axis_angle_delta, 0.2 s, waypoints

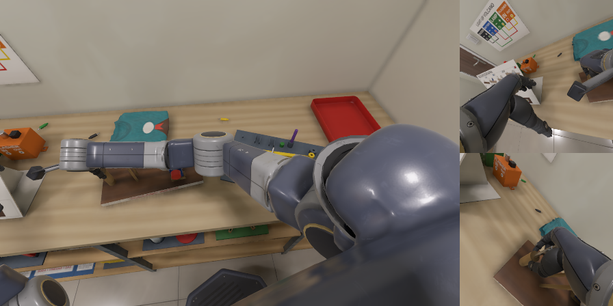R 625 99 99, 1 7 -100, 100 -9 0, 12, tips 14 28 124, 16 64 126, 6 45 70, -10 41 63, -22 40 56. L 572 266 259, 0 0 -100, -100 0 0, 96, tips 15 12 123, 21 -106 124, 4 -106 125, -13 -107 122, -28 -104 102. Base. Camera 96 -41 674, 49 -34 -80, -57 -82 0

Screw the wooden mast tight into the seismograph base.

right position: -0.1 0.0 0.0; rotation: -0.96 -0.08 -0.25 0.4; gripper: 1.2; thumb: 0.2 -0.1 0.0; index: -0.2 0.2 0.0; middle: 0.0 0.0 -0.1; ring: 0.0 0.0 0.0; little: 0.0 0.0 0.0
left position: 0.0 -0.1 0.0; rotation: 0.54 -0.84 0.01 0.1
base: 0.0 0.0 0.0
